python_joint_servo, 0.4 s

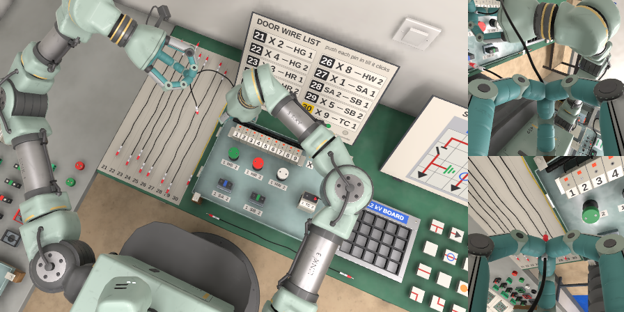R joints 99 8 -94 75 -100 89 8, 547 69 219, 0 28 -96, -86 -50 -14, 0, tips 0 -9 132, 6 4 132, -6 5 132. L joints 94 48 -58 89 -78 96 -32, 501 142 453, 1 -85 -53, 58 -43 69, 0, tips 0 6 133, 6 -4 134, -7 -4 134. Torso joints 385. Base. Camera 191 -98 1196, 24 11 -96, 41 -91 0
right.servo_j([1.728, 0.146, -1.638, 1.306, -1.754, 1.560, 0.137])
right.gripper.move(0.000)
right.move_thumb(0.000, -0.009, 0.132)
right.move_index(0.006, 0.004, 0.132)
right.move_middle(-0.006, 0.005, 0.132)
left.servo_j([1.638, 0.834, -1.014, 1.545, -1.361, 1.678, -0.558])
left.gripper.move(0.000)
left.move_thumb(0.000, 0.006, 0.133)
left.move_index(0.006, -0.004, 0.134)
left.move_middle(-0.007, -0.004, 0.134)
torso.move(0.385)
base.move(0.000, 0.000, 0.000)

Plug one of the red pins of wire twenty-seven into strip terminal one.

right.servo_j([1.652, 0.102, -1.735, 1.249, -1.820, 1.528, 0.133])
right.move_thumb(0.000, 0.003, 0.123)
right.move_index(-0.009, -0.005, 0.117)
right.move_middle(0.010, -0.006, 0.117)
left.servo_j([1.411, 0.959, -1.018, 1.622, -1.342, 1.586, -0.721])
left.move_thumb(0.000, 0.002, 0.130)
left.move_index(0.000, 0.000, 0.129)
left.move_middle(0.000, 0.000, 0.129)
